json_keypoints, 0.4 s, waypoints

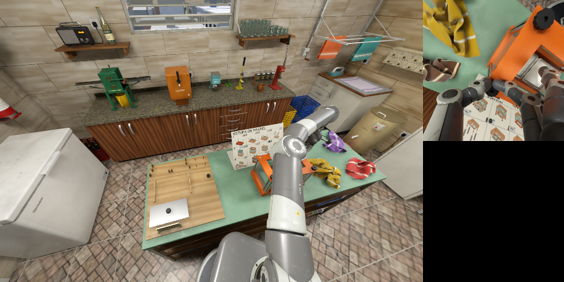R 780 -164 236, -3 0 -100, -88 47 2, 0, tips 0 -16 173, 30 95 177, 0 8 174, -30 99 175. Base. Camera 15 181 936, 66 24 -72, 34 -94 0
{"arm": {"points": [782.7, -163.6, 355.8, 788.5, -168.3, 235.6, 770.7, -158.7, 236.0], "thumb": [0.0, -15.6, 173.0], "index": [30.3, 94.9, 176.5], "middle": [0.0, 7.9, 173.5], "ring": [-30.3, 99.0, 174.8]}, "base": [0.0, 0.0, 0.000]}

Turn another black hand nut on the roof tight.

{"arm": {"points": [785.9, -154.4, 356.6, 792.2, -158.0, 236.4, 774.6, -148.5, 236.8], "thumb": [0.0, -4.5, 169.5], "index": [30.3, 93.9, 176.5], "middle": [0.0, -4.7, 168.3], "ring": [-30.3, 95.0, 176.3]}, "base": [0.3, 0.0, 0.001]}
